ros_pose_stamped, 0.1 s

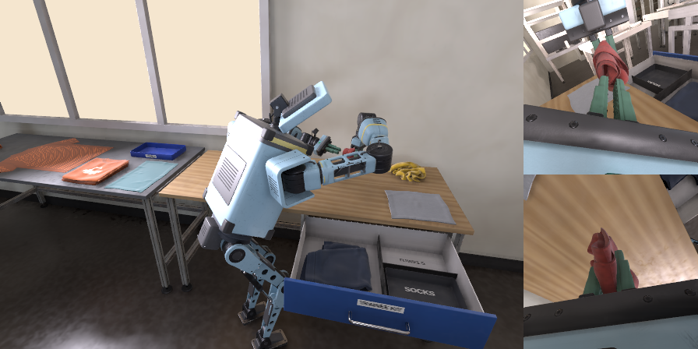R 533 -67 421, -4 11 -99, -93 -36 0, 13. L 491 37 439, 35 -93 -5, -81 -28 -51, 9. Base. Camera -472 -1144 1031, 36 82 -44, 91 -42 -3
right_pose: {position: {x: 0.5326, y: -0.0669, z: 0.4209}, orientation: {x: -0.824, y: 0.563, z: 0.050, w: 0.034}}
right_gripper: {position: 0.0131}
left_pose: {position: {x: 0.4907, y: 0.0369, z: 0.4394}, orientation: {x: 0.465, y: -0.557, z: 0.650, w: 0.227}}
left_gripper: {position: 0.0094}
base: {forward: 0.0000, left: 0.0000, turn_left: 0.000}

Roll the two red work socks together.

right_pose: {position: {x: 0.5326, y: -0.0698, z: 0.4210}, orientation: {x: -0.825, y: 0.562, z: 0.050, w: 0.031}}
right_gripper: {position: 0.0074}
left_gripper: {position: 0.0097}
